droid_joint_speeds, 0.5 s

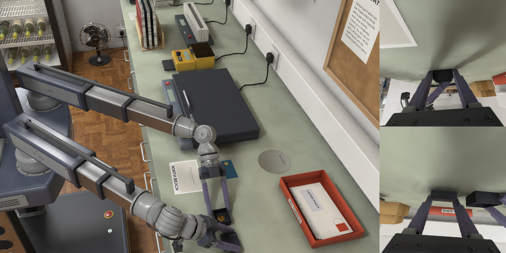R joints 47 72 92 42 -59 -60, 615 -585 19, 77 1 -64, -1 100 0, 49. L joints -39 151 166 42 -61 -62, 604 -467 16, 1 -76 -65, 100 0 0, 48. Torso joints 543. Camera 357 -1146 986, 17 73 -66, 98 -22 0

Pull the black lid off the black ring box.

[0.00, 0.000, 0.000, 0.00, 0.00, 0.00, 0.17, 0.00, 0.000, 0.000, 0.00, 0.00, 0.00, 0.05, 0.000]
